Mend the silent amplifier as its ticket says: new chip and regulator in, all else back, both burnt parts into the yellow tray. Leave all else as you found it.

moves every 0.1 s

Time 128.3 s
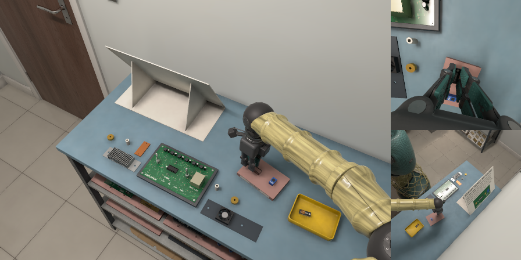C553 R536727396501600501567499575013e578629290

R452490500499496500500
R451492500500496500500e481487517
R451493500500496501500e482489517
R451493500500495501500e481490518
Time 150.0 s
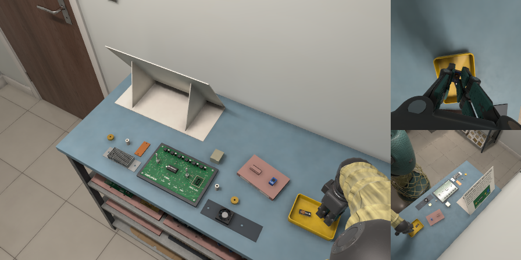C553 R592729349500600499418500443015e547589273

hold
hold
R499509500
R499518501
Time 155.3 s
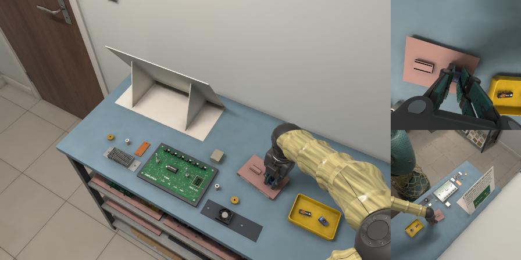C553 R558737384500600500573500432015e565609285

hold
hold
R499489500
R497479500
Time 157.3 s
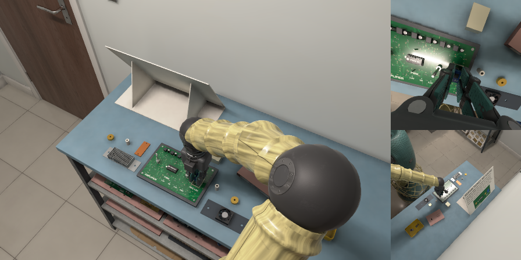C553 R494730385500600500587500450015e535594302

hold
hold
hold
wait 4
R500501500
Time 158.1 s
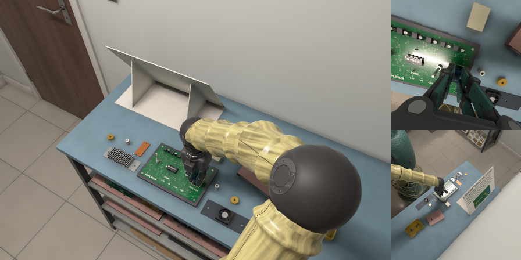C553 R494730385500600500587500450015e535594302

R500502499
R499504499
R499504500
R500504500
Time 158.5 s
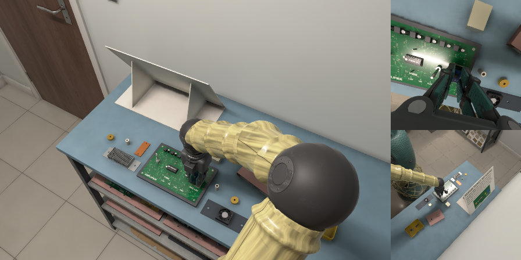C553 R494732385500600500587500450015e535595303

R500503500
R500503500
R500504500
R499504500
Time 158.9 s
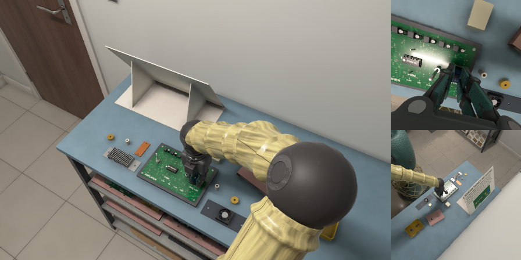C553 R494733385500600500587500450015e535595304

R499505500
R499506500
R500507500
R500508500
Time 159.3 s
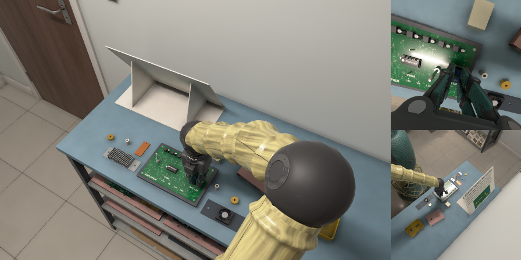C553 R494734385500600500587500450015e534595305

R500509500e502505505
R499509500e501504505
R499509500e499503505
R499511500e499504506
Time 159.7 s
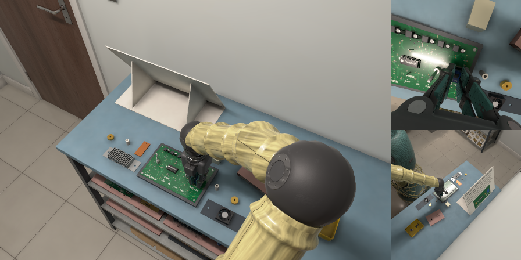C553 R494734385500600500587500450015e535596305

R500501501
R500501500
hold
hold
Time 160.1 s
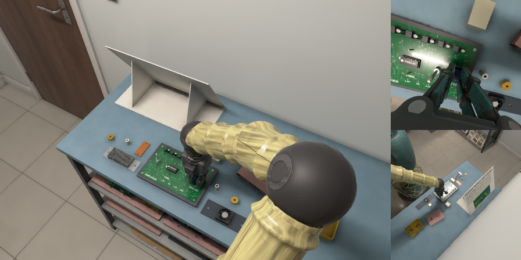C553 R494734385500600500587500450015e535596305

hold
hold
R499500500
R499498500
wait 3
R499499500
hold
hold
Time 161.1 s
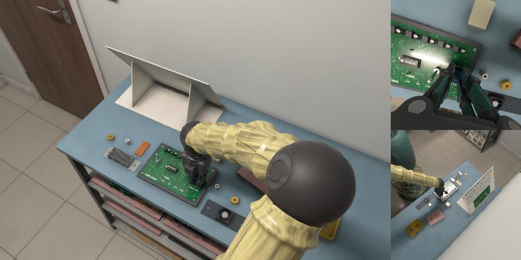C553 R494734385500600500587500450015e535596305

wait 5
R499500500500500500511
hold
hold
hold
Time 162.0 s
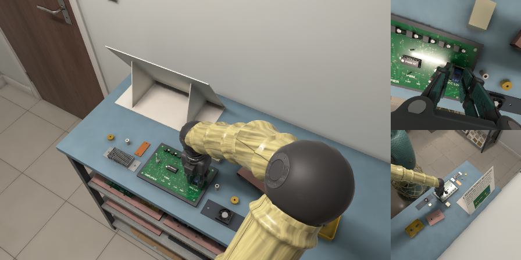C553 R494734385500600500587500450026e535596305

hold
hold
R500489499
R500476500500500500516
R502465503e506491481
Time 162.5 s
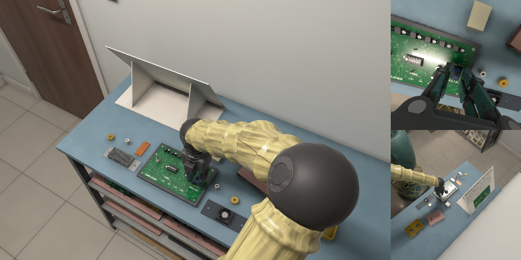C553 R494729385500600500587500450026e535594302

R504461507e507493481
R509469514e507498490
R514483522e506505502
R518501529e506513515
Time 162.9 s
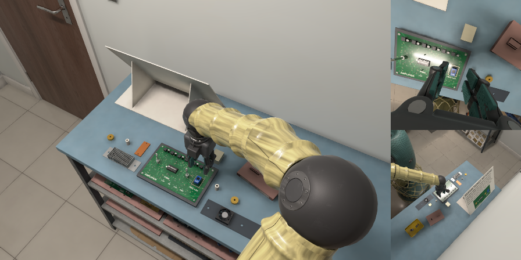C553 R498716390500600500587500450042e538593297

R521516533e506519524
R522523534e505521528
R520525532e504522527
R516523526
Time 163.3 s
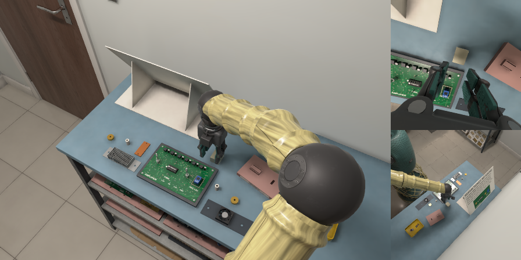C553 R508725404500600499587500450042e541602308

R513520520
R508514512
R503509505
hold
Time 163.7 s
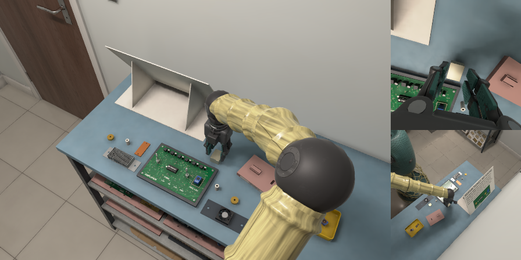C553 R512731410500600499587500450042e541607314

hold
hold
hold
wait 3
R499506500
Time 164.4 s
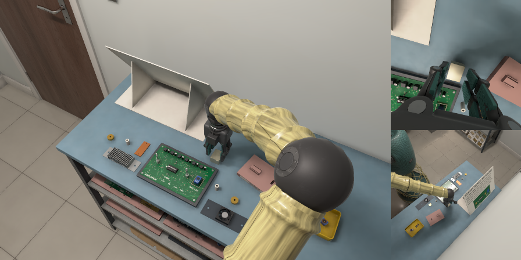C553 R512732410500600500587500450042e541607314

R499513500
R499513500500501500500
R500509500
R500504500
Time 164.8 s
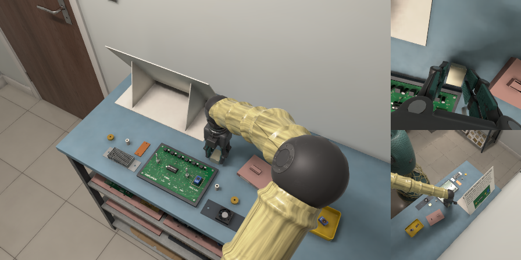C553 R512737410500600500586500450042e540609316

R500502500
hold
R500500500500500500460
R500500500500500500460
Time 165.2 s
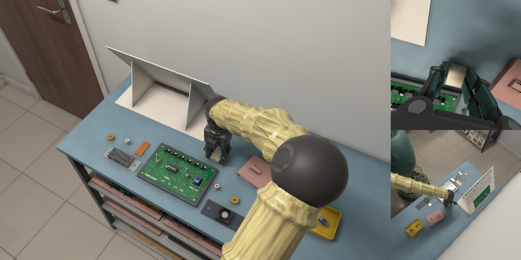C553 R512737410500600500586500449037e540609317

R499500500500500500462
hold
hold
hold
R498490496e504496493
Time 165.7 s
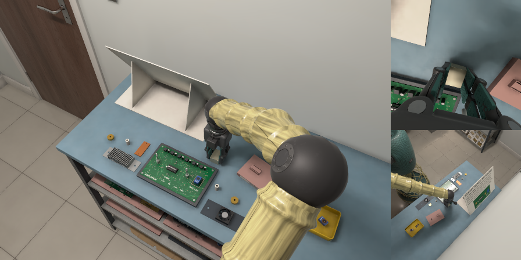C553 R512737410500600500586500450033e540609317

R495479492e503490486
R489471482e499482479
R482469473e497477474
R478471467e495475472
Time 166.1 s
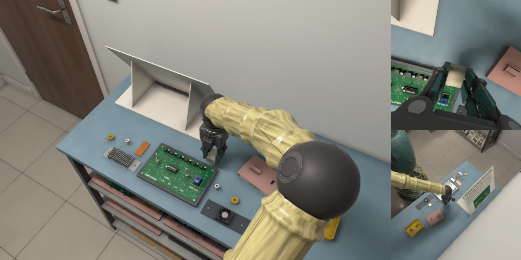C553 R507726403500600501586500449033e540602308

R477477464e494477473
R477486465499499500500e494482477
R479496468e494486483
R484509476e495493494
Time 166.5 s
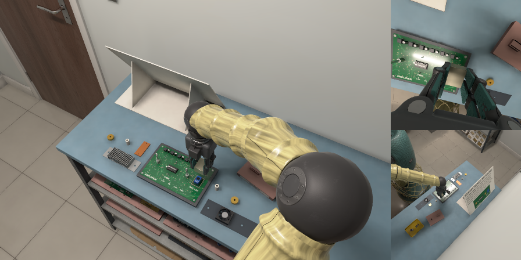C553 R497720389500600501587500450033e537593298

R490518486e496500504
R496517494e498503507
R499510499e500502505
R500504500
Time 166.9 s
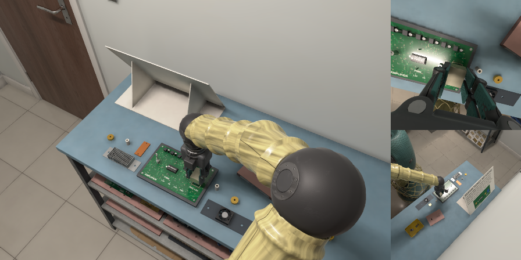C553 R494726385500600500587500450033e536593300

hold
R499500500
hold
hold
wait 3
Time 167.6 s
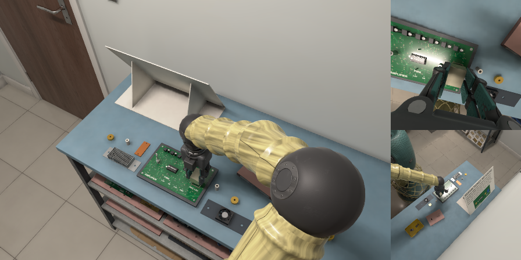C553 R494726385500600500587500450033e536593300

hold
R500501500
R500503500
R500505499
R500505499
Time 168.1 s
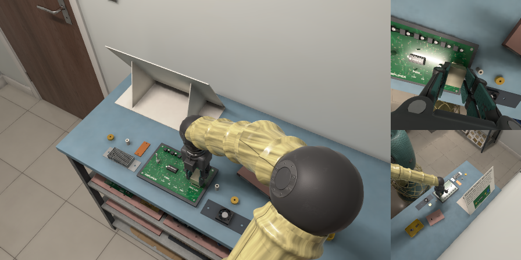C553 R494728385500600500587500450033e535594301

R500504500
R499504500
R499505500
R500505500
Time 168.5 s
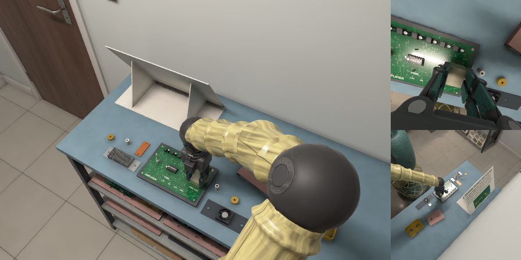C553 R494730385500600500587500450033e535594302

R500504500
R500504500
R500504500
R499504500
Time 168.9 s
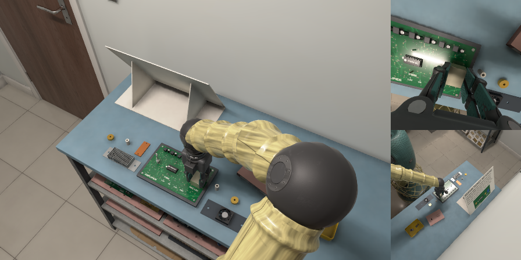C553 R494732385500600500587500450033e535595303

R499504499
hold
hold
R500500500
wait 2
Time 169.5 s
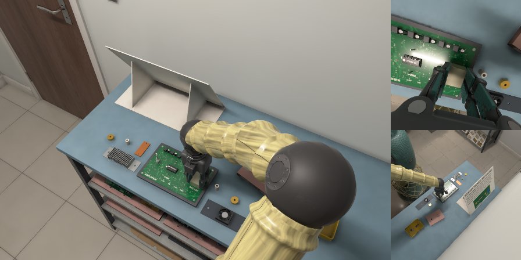C553 R494733385500600500587500450033e534595304

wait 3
R500501500
R500502500
R500504500
R500506500
R500507500
R500509500
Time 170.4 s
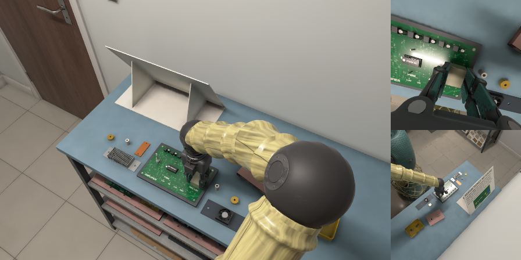C553 R494733385500600500587500450033e534595304

R500510500
R500511500
R500513500
R500501501
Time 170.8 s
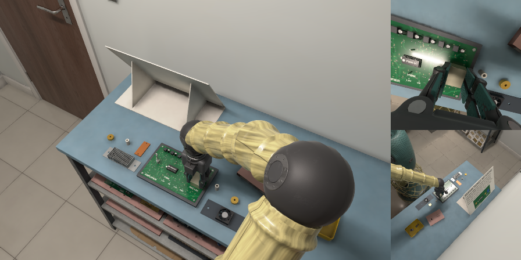C553 R494733385500600500587500450033e534595305

hold
hold
hold
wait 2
R499500500
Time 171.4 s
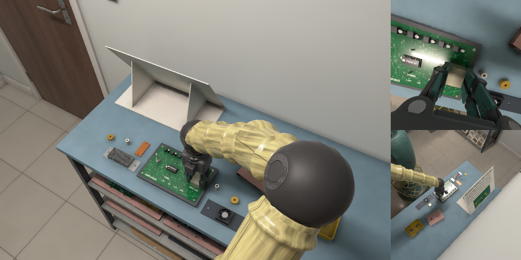C553 R494733385500600500587500450033e534595304

R499499500
hold
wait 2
R500499500500500500510
hold
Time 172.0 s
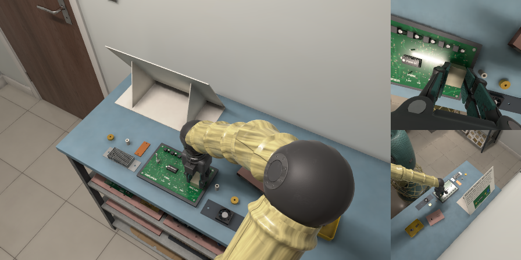C553 R494733385500600500587500450038e534595304

hold
hold
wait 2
R499489500
R499478500
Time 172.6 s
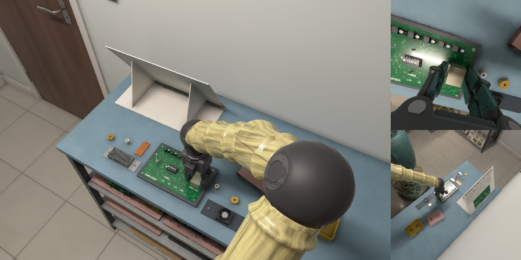C553 R494731385500600500587500450043e534594303

R499471499e504492483
R497471501500500500495e503493485
R487476509e494494497
R474483518e484497511
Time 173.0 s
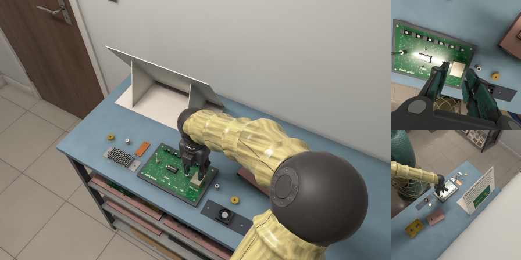C553 R492719386500600500587501450038e534591298

R464491525e475500523
R458497528e470504529
R456500530e468506532
R456502530e469508531
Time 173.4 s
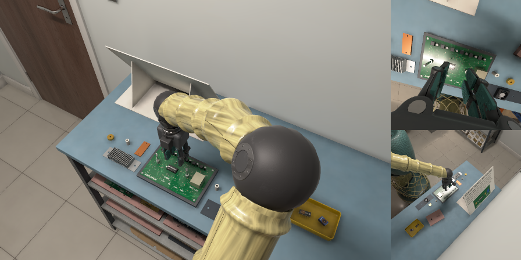C553 R475717398500600500587500450038e521592310

R456502530e468509530
R456502530e468511529
R457505530e468513529
R458510528e468515529
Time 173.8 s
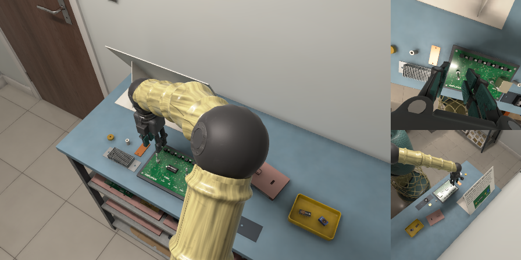C553 R459717411500600499587500450038e507597323

R463521525e471519529
R471531520e475522528
R482536513e482520523
R492533507e490516517
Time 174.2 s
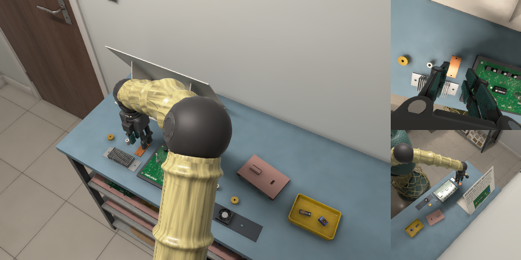C553 R443730421500600499587499450038e496605336

R498523502e496510510
R500513500e499505505
R500506499e500502502
hold
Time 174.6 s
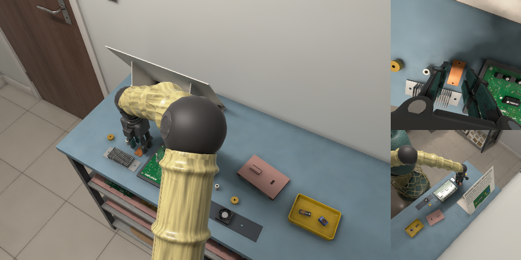C553 R443737422500600500587500450038e495609339

hold
hold
hold
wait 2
R500506500
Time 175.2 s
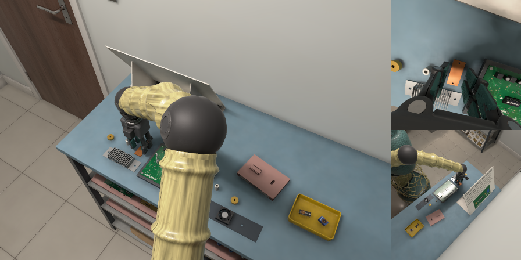C553 R443737422500600500587500450038e495609339

R500511500
R499510500
R500505500
hold
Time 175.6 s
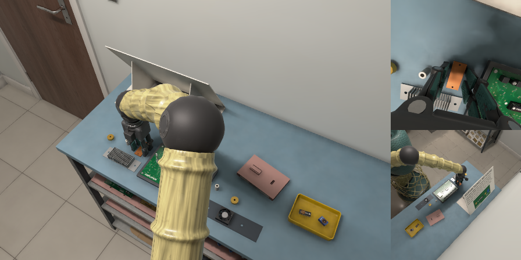C553 R443741422500600500587500450038e494610340

R500500500
R500500500500500500483
hold
hold
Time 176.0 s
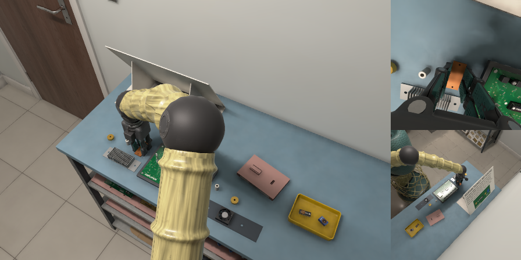C553 R443741422500600500587500450027e494610340

hold
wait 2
R500489500
R501477499
R507464494e511483483
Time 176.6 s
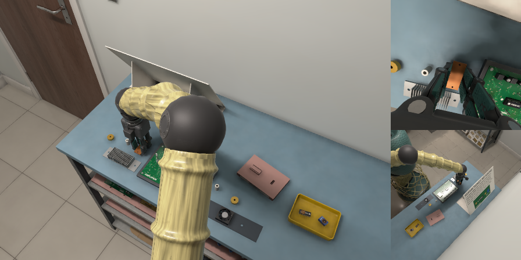C553 R443738422500600500587500450027e495608338

R514459488e518479477
R524463481e524477472
R532474475e527479470
R537485471e530482470
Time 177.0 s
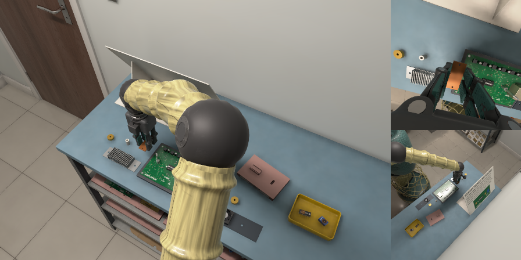C553 R452721414500600501587501450027e504598326

R539493469e531486472
R538503470e529490477
R535512473e524495482
R525520481e515501493
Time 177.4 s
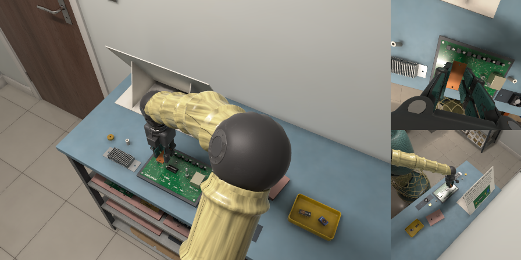C553 R469722401499600501587501450027e516593315

R514524489e506505502
R506519495e500504506
R501511498e499503505
R500503499e499501502
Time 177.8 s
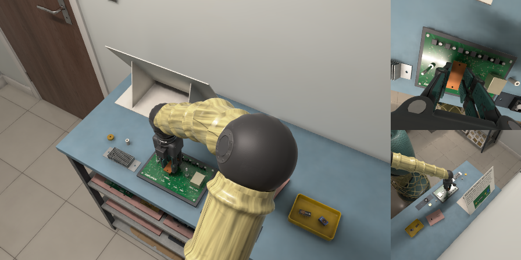C553 R472730398500600500587500450027e518595317

Re500501500
hold
hold
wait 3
R499501500
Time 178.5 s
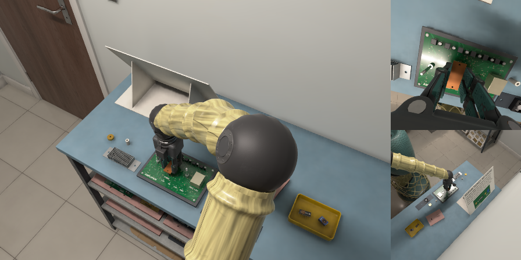C553 R472730397500600500587500450027e518595317

R499503500
R499504500
R499504500
R500504500
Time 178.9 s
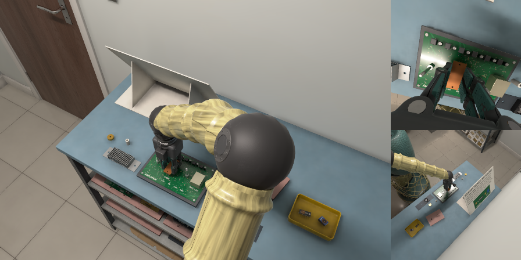C553 R472732398500600500587500450027e517596318

R500504500
R500504499
R500504499
R500503500
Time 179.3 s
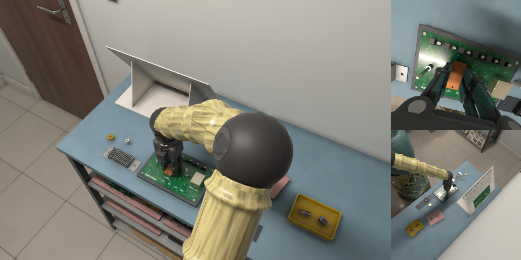C553 R472734397500600500587500450027e517596318

hold
hold
hold
R499500500500501499510
hold
